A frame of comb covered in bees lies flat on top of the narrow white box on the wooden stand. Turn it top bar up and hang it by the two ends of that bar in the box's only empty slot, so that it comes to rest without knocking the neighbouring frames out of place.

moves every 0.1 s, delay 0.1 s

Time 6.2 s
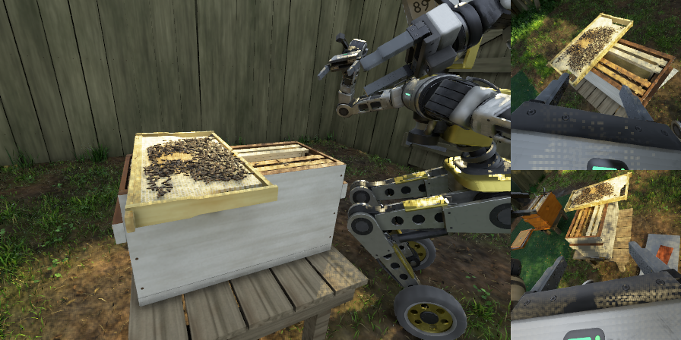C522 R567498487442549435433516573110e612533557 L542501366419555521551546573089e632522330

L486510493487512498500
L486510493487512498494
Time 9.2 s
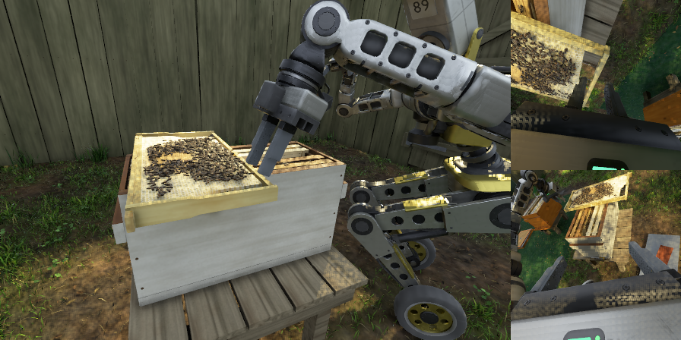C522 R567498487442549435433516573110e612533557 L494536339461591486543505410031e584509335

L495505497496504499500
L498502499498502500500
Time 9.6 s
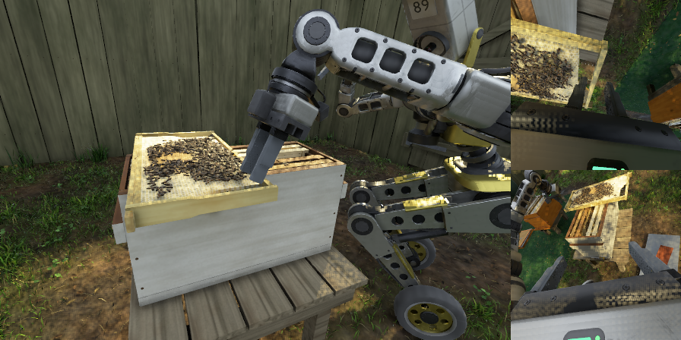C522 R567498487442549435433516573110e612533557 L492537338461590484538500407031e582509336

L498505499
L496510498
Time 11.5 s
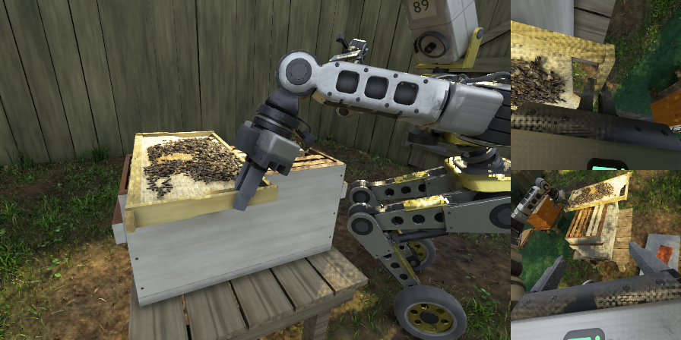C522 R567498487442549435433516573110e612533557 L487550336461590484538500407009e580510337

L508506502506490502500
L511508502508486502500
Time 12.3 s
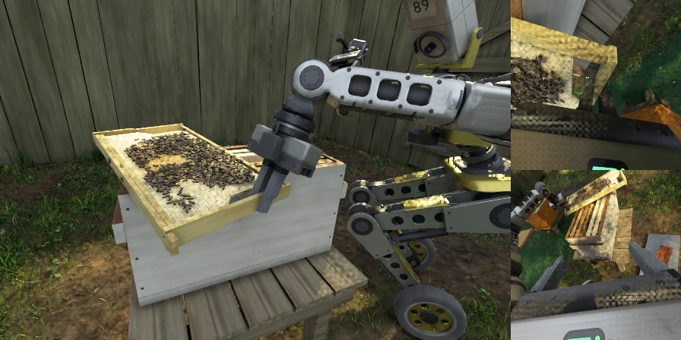C522 R567498487442549435433516573110e612533557 L497553339466592480569510429010e586509334

L509496514499482498500
L505492517498482497500
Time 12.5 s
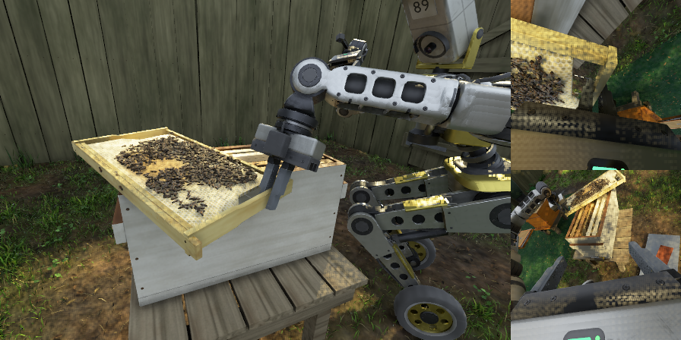C522 R567498487442549435433516573110e612533557 L500552341471592474578507438010e585510335

L499489521497482496500
Re500499500 L495488525497482496500e468500521
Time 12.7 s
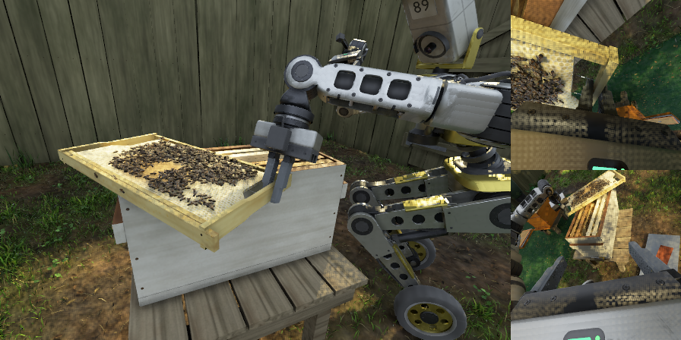C522 R567498487442549435433516573110e612533557 L501551345478592468585503448011e580510337

L491488528497481496500
L489490531496480496500
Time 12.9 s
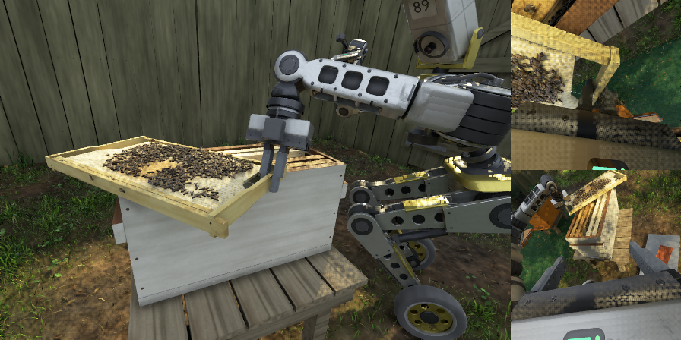C522 R567498487442549435433516573110e612533557 L500549351484593466591500458011e574511341

L491496534497480496500
L495499535497479497500
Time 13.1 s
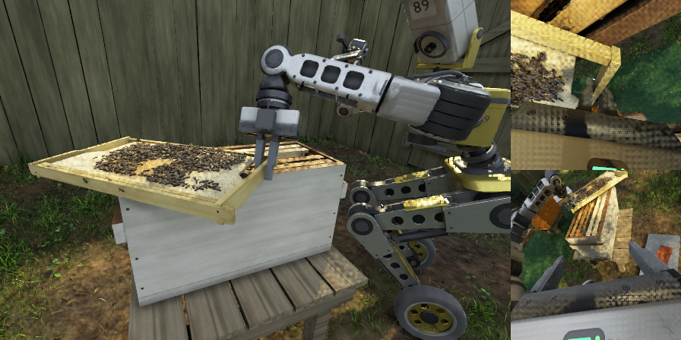C522 R567498487442549435433516573110e612533557 L498546358490592463595498469011e567510347

Re500501500 L500501536498478498500e475496530
L505501537499478498500e480488528
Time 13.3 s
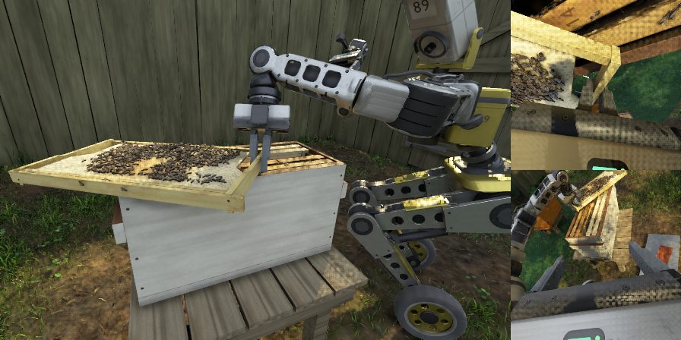C522 R567498487442549435433516573110e612533557 L496546366496592460598497482011e560510353

L509500537499479498500e485482524
L513500537499479498500e488481522
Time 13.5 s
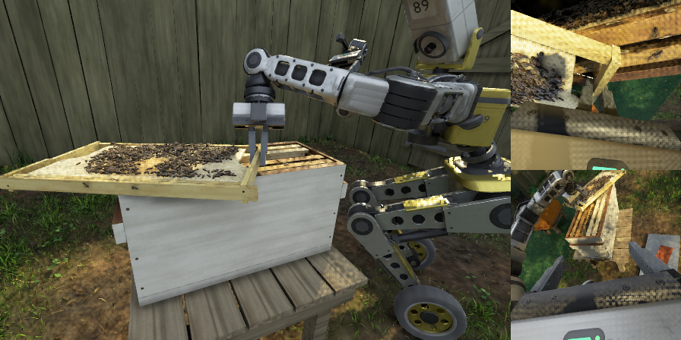C522 R567498487442549435433516573110e612533557 L497546374501592460600497496011e556508359

L519500536498479498500e489481521
L523500536498480497500e492485518
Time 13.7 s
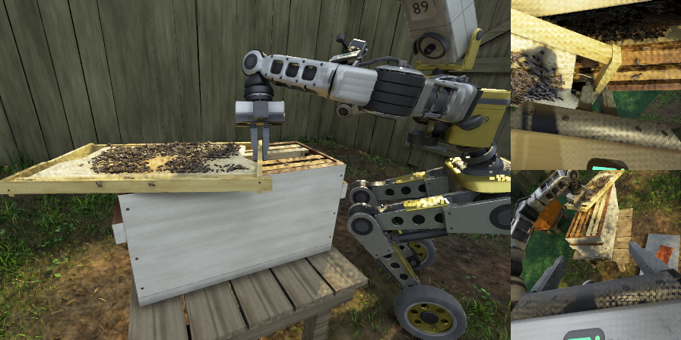C522 R567498487442549435433516573110e612533557 L499546383506591460600497509011e554504363

L526501535499482497500e494488515
L528501533500484498500e496487512
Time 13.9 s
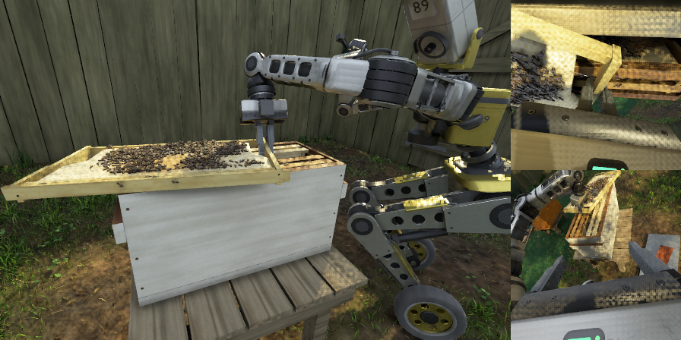C522 R567498487442549435433516573110e612533557 L503546391511591459598497521011e552500366

L530500529500486498500e499487508
L529501525500489498500e500487506
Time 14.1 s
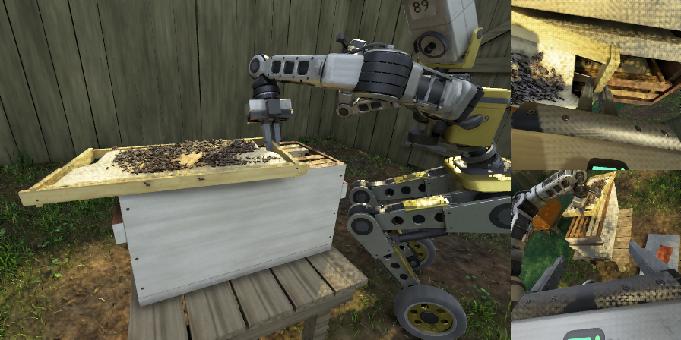C522 R567498487442549435433516573110e612533557 L509546398515591460595498530011e551498369

L525501520500492499500e501488504
L519501514500494500500e502489502
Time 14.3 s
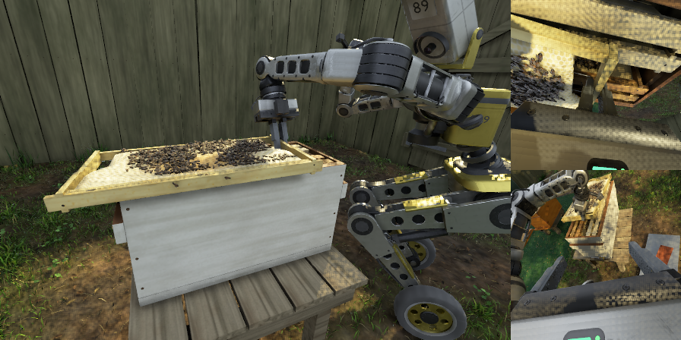C522 R567498487442549435433516573110e612533557 L515546404518590461593497536010e551495370

L513503508e501492502
L508504505499497501500e501495501
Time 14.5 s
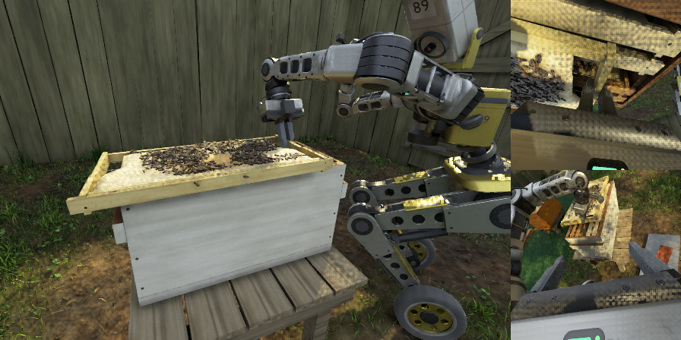C522 R567498487442549435433516573110e612533557 L518546406519590462592497539009e552493370

L504504502e500498501
L501503501500498501500
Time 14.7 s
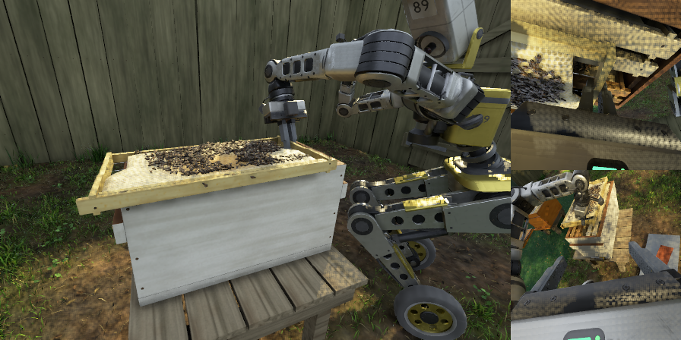C522 R567498487442549435433516573110e612533557 L521548408519590462592498540009e552491370

hold
hold
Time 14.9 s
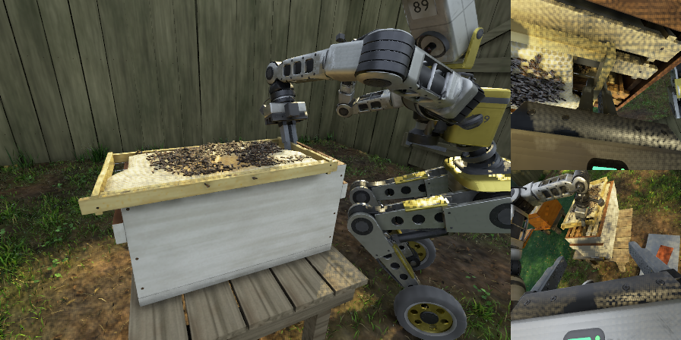C522 R567498487442549435433516573110e612533557 L521548408518590461592499540009e552491370

L500501500500499500521
hold
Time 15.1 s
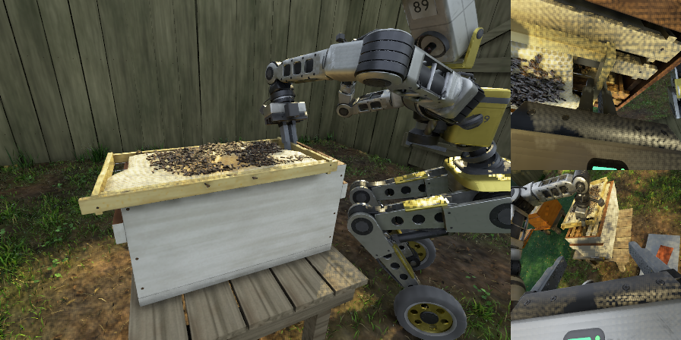C522 R567498487442549435433516573110e612533557 L521549408518590461592499540009e552491371

hold
hold
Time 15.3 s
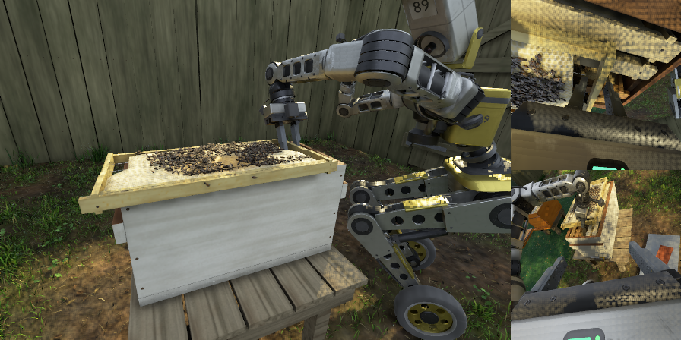C522 R567498487442549435433516573110e612533557 L521549408518590461591499541030e552491371

L500499500
L499494502501499500500
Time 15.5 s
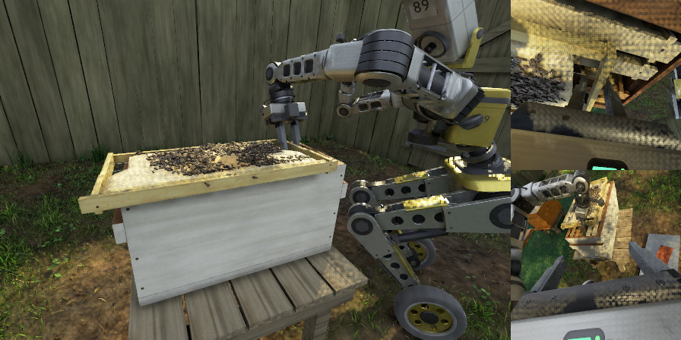C522 R567498487442549435433516573110e612533557 L521549408519590461591499541030e552491371

L497487503502498500500
L495482502504496501500e503490500
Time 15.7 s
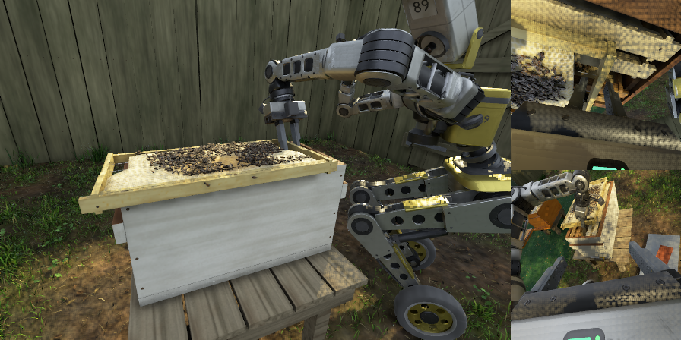C522 R567498487442549435433516573110e612533557 L521547409519591462591498542030e552491371

L494480499506494501503e506486497
L494481495509492500500
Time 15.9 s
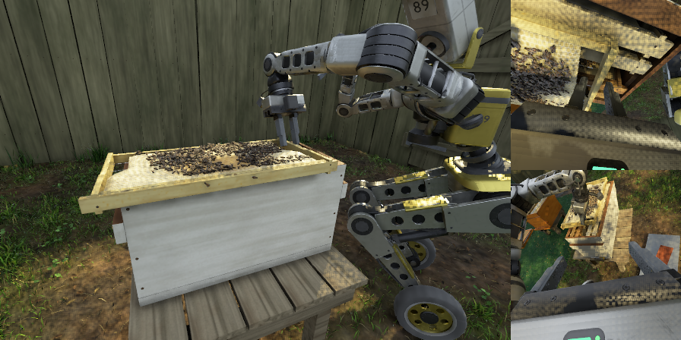C522 R567498487442549435433516573110e612533557 L519543409520592466589497545030e553489371

L494484491511490500504
L495489489512488501500
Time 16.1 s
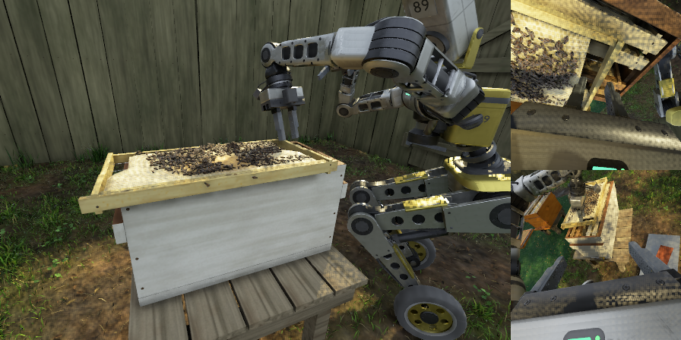C522 R567498487442549435433516573110e612533557 L518539407522594475586494551034e554487369

L496493488513487501500
L496495487513487500500
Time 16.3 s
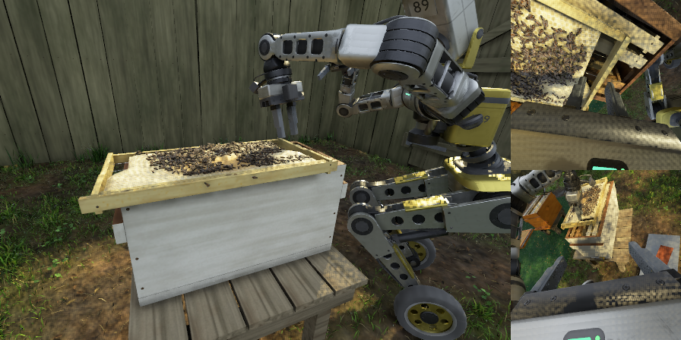C522 R567498487442549435433516573110e612533557 L517537405523596486581490558034e556488364

L496496488513487501505
L496496488513487501500
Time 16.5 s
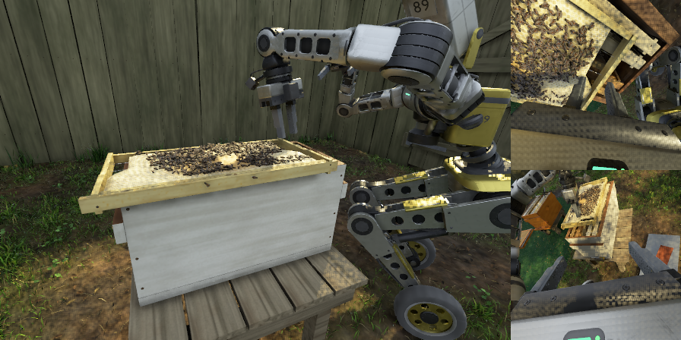C522 R567498487442549435433516573110e612533557 L516535402523597498575483564039e559490360

L497496487514488501500
L496496487513488501500
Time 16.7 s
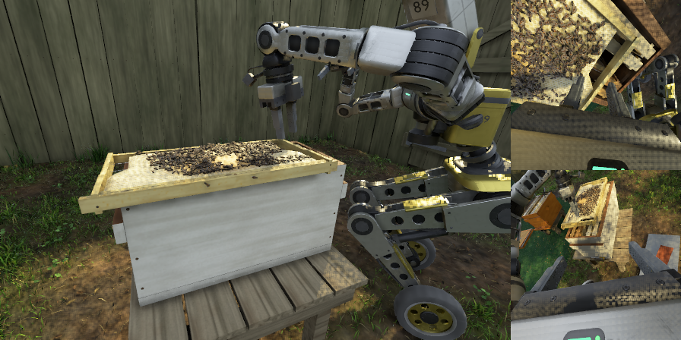C522 R567498487442549435433516572110e612533557 L515535399522597511568477569039e562492355

L496495488513487500504
L495495488513487500500
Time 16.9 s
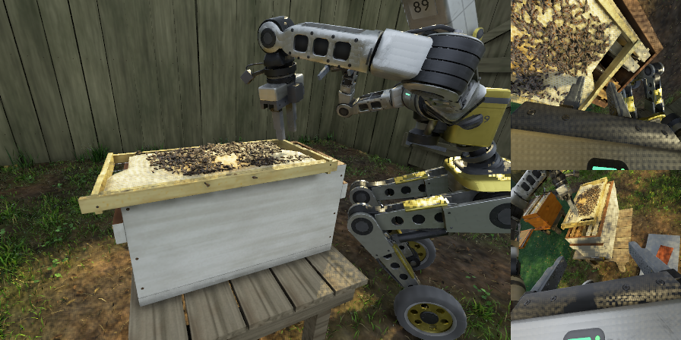C522 R567498487442549435433516572110e612533557 L514534396519596522562471573043e565495351

L495495487513487501500
L495495487513487501500
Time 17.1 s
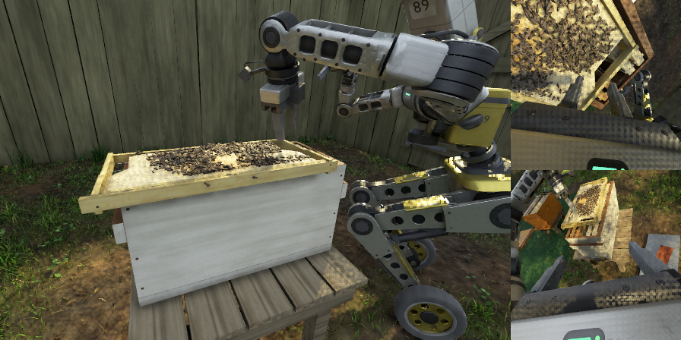C522 R567498487442549435433516572110e612533557 L513532394516593534554463575043e568497347

L495495487514488501504
L495495487514488501500
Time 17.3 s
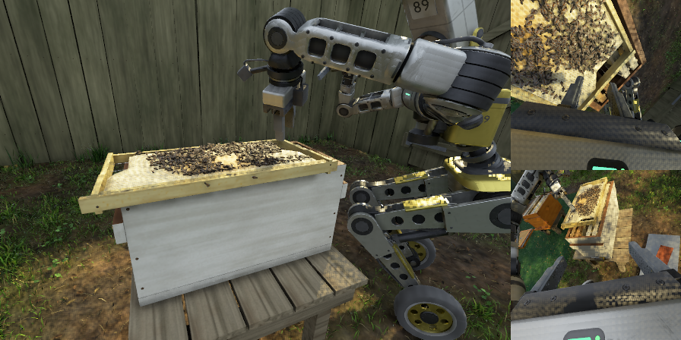C522 R567498487442549435433516572110e612533557 L512531391511589544547456576047e571500344

L495494486513487501500
L495494486513487500500
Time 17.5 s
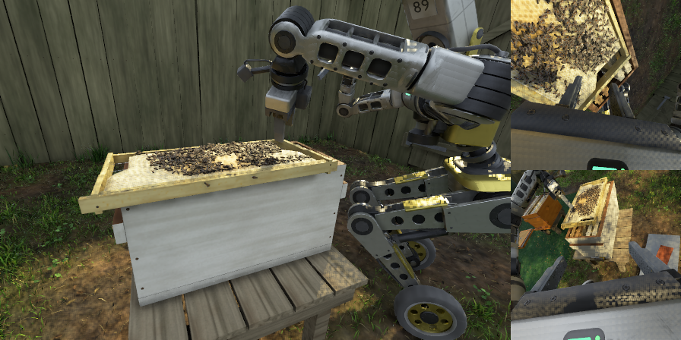C522 R567498487442549435433516572110e612533557 L511530388506584554540448575047e575502341

L494494487513487500500
L494495486513487501500
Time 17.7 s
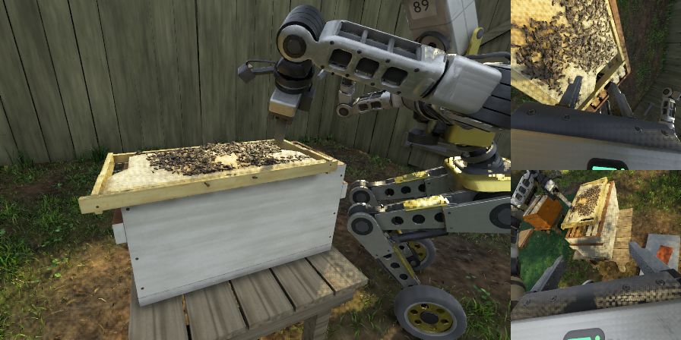C522 R567498487442549435433516573110e612533557 L510529385500578563533441573047e578505339

L494495485513488501503
L494495485513488501500
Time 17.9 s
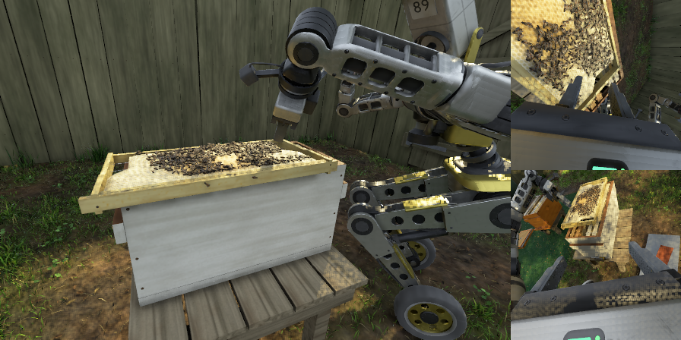C522 R567498487442549435433516573110e612533557 L509527381493571570526434570048e581507337

L494495485513487501500
L494495484514487501500
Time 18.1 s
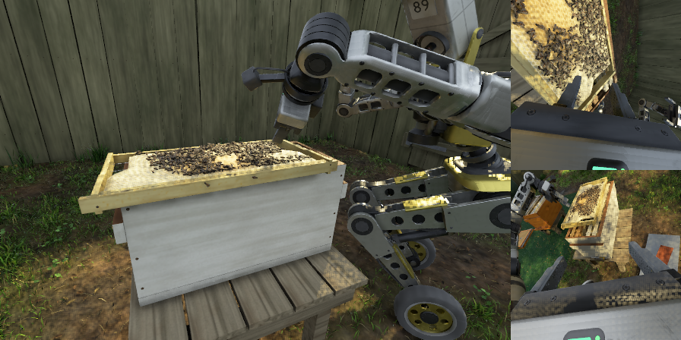C522 R567498487442549435433516573110e612533557 L508526378485564576521427565050e584509335

L494495484514487501500
L494496484513487500500
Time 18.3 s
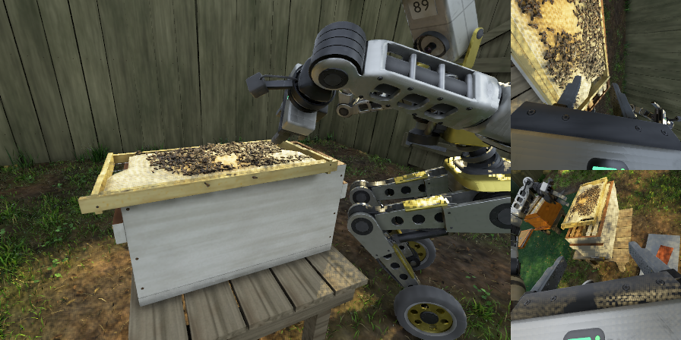C522 R567498487442549435433516573110e612533557 L506525374477555580515420559050e588512333

L493496484513488500500e513514497
L493496483513488501500
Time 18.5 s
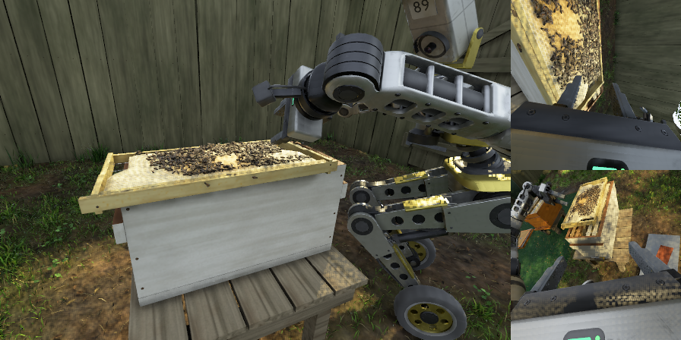C522 R567498487442549435433516573110e612533557 L505524371469547583509415552050e592514332

L493495482513487501500
L494495482513487501500
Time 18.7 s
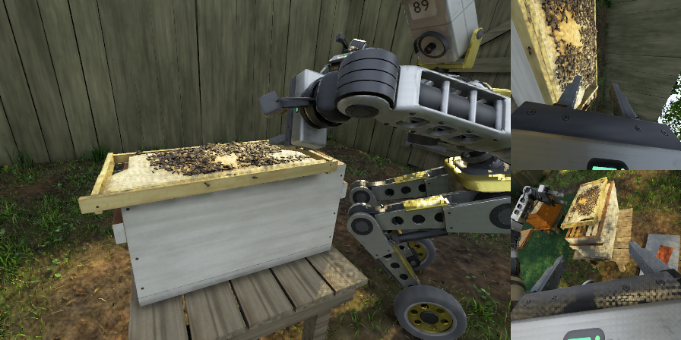C522 R567498487442549435433516573110e612533557 L503523367460538584506410544050e594518331

L494495483514487501500
L494495482514487501500
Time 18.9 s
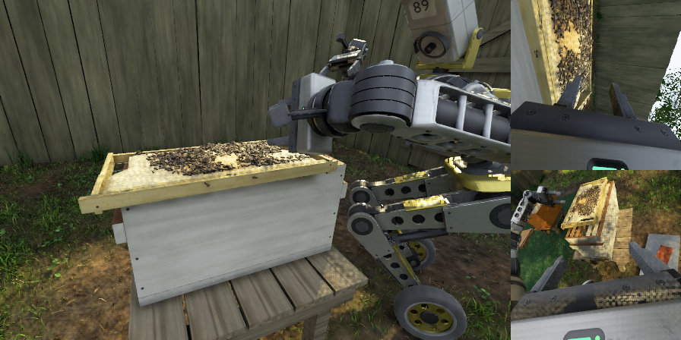C522 R567498487442549435433516573110e612533557 L502522363452529583503406535050e597520331

L493496481513488501500
L494499482512488501500
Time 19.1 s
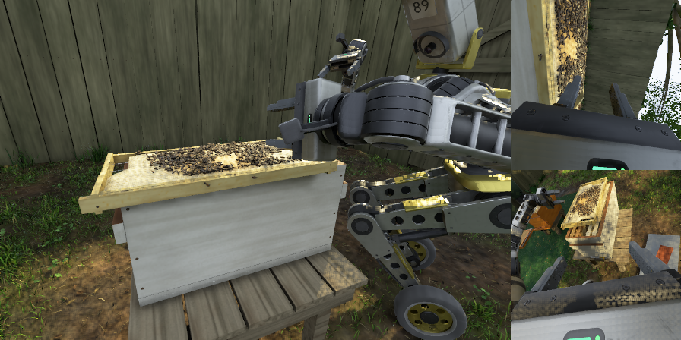C522 R567498487442549435433516573110e612533557 L501521359444520580500403525050e600523330

L495504484511489500500
L496511486510491500500
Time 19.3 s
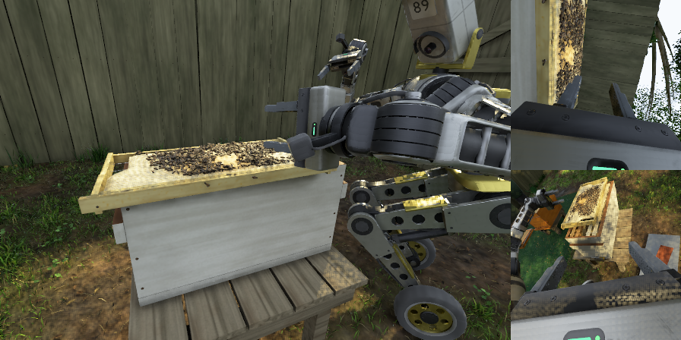C522 R567498487442549435433516573110e612533557 L499521355436512576499401516050e603525330

L496520489508492501500e508515502
L497529491506494501500e506518504
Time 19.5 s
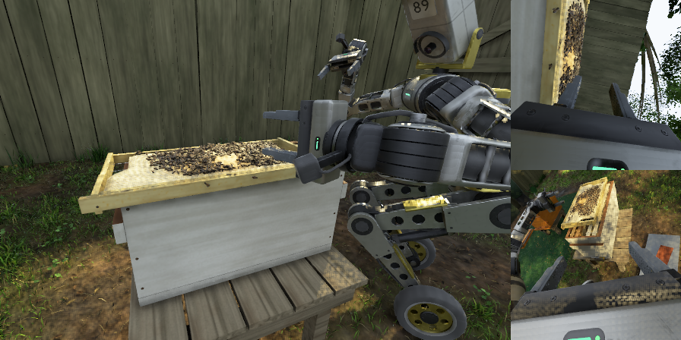C522 R567498487442549435433516573110e612533557 L499524352432507573499400508050e605527330

L498535493505496500500e504518505
L498535495504496500500
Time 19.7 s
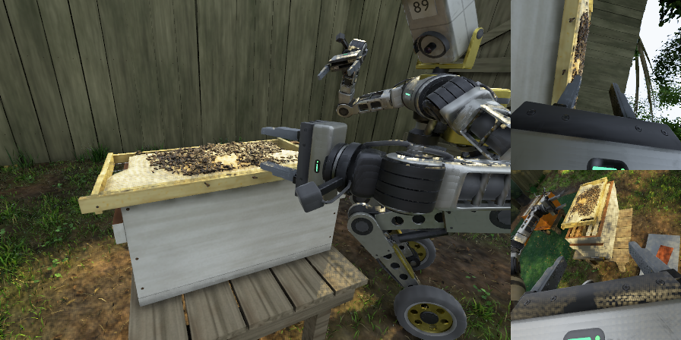C522 R567498487442549435433516573110e612533557 L498529351429504570499400505050e607531331

L498533496503497500500
L499527496502498500500
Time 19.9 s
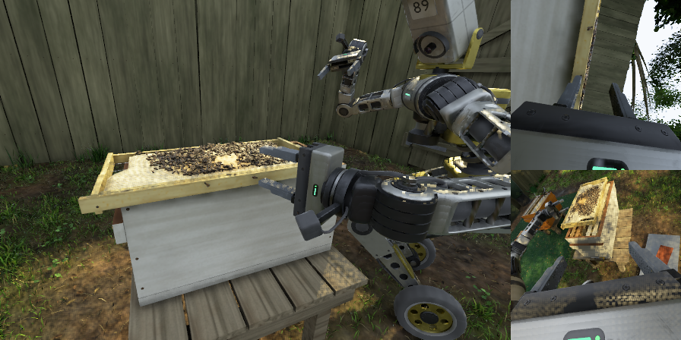C522 R567498487442549435433516573110e612533557 L498539349427501568499400501050e607535332

L500520497501498500500
L500511499
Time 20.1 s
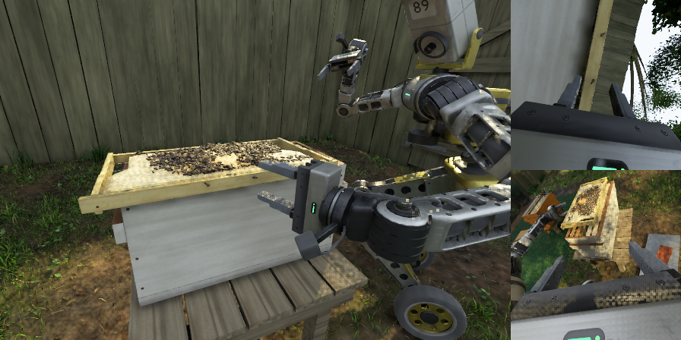C522 R567498487442549435433516573110e612533557 L497544348426500567499400500050e607537333

hold
hold
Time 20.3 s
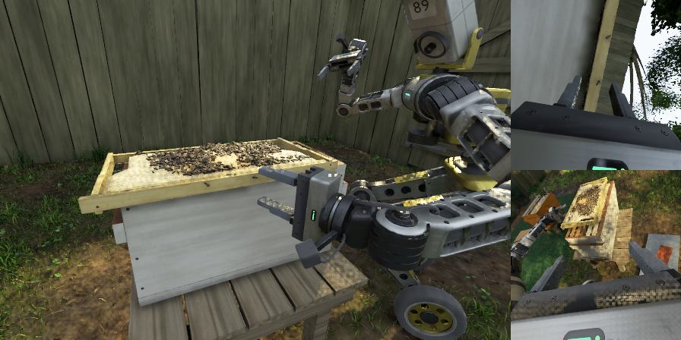C522 R567498487442549435433516573110e612533557 L497546348425500566499400499050e607538334

hold
L494499502500497500500
L487499505500494500500
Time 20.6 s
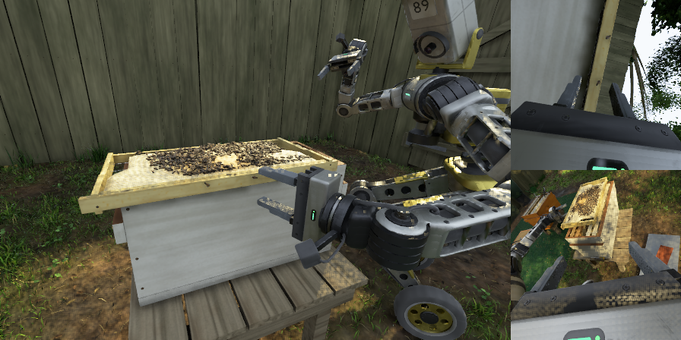C522 R567498487442549435433516573110e612533557 L497546348425500566499400499050e607538334

L482500507499492500500
L479500508499491500495
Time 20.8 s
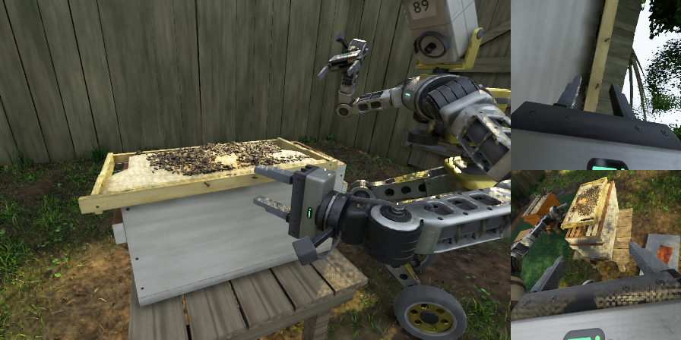C522 R567498487442549435433516573110e612533557 L495546349422500563499400499050e606539334

L479499508499492500500
L481500507499494499500
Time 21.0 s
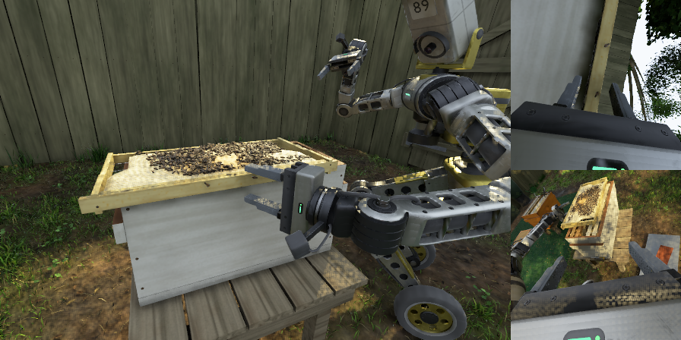C522 R567498487442549435433516573110e612533557 L490546351418501558499400500045e605539334

L485500506500496499500
L490500503
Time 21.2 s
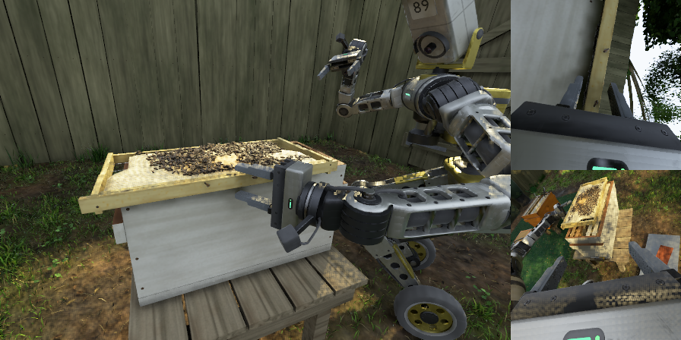C522 R567498487442549435433516573110e612533557 L486546353416502554499400501045e603538334

L495500501
hold
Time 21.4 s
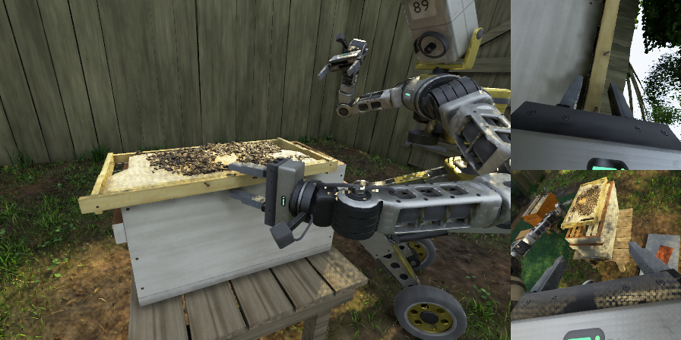C522 R567498487442549435433516573110e612533557 L483546353415502552498400500045e601538335

hold
L500501500500500500460
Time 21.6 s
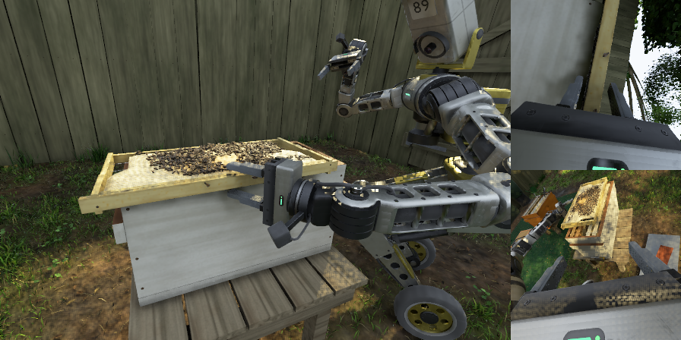C522 R567498487442549435433516573110e612533557 L483546353415502552498400500045e601538335

L500500500500500500460
L500500500500500500460
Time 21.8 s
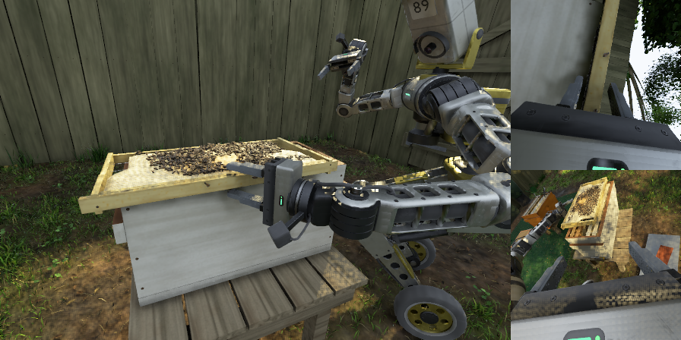C522 R567498487442549435433516573110e612533557 L483546354415502552498400500043e601538335

L500500500500500500490
L500501500500500500490
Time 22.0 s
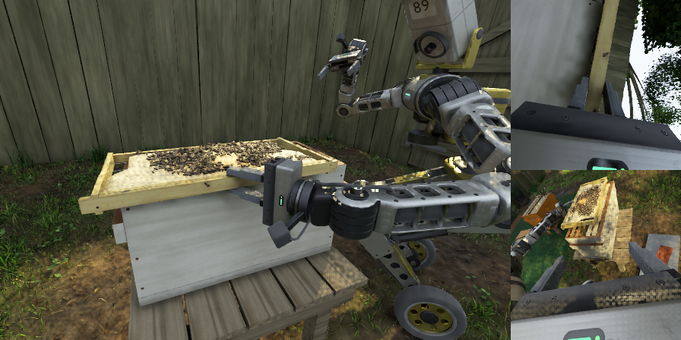C522 R567498487442549435433516573110e612533557 L483546353415502552499400501027e601538335

L500501500500500500490
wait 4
L500494501497500499500
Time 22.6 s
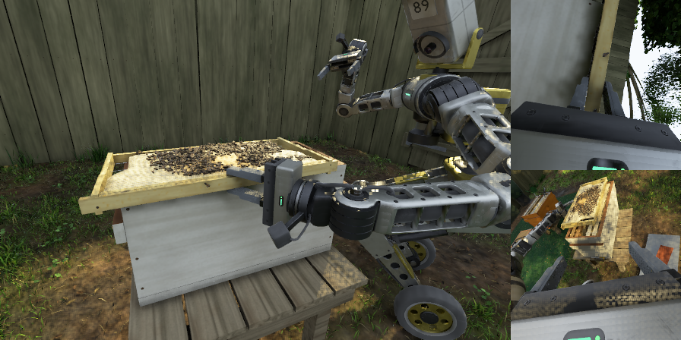C522 R567498487442549435433516573110e612533557 L483546353415501552499400500027e601538335

L499487502493500497500
L499479504490500496500e500474491
